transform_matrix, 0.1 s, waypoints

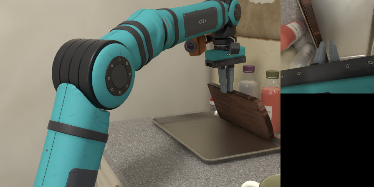R 730 433 146, 9 0 -100, -100 0 -9, 11. Camera 124 -503 387, 32 92 -23, 94 -34 -2
matrix: -0.004 -0.996 0.087 0.730 -1.000 0.005 0.003 0.433 -0.003 -0.087 -0.996 0.146; gripper: 0.011

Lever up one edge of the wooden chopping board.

matrix: 0.003 -0.958 0.287 0.729 -1.000 -0.004 -0.002 0.433 0.003 -0.287 -0.958 0.137; gripper: 0.012
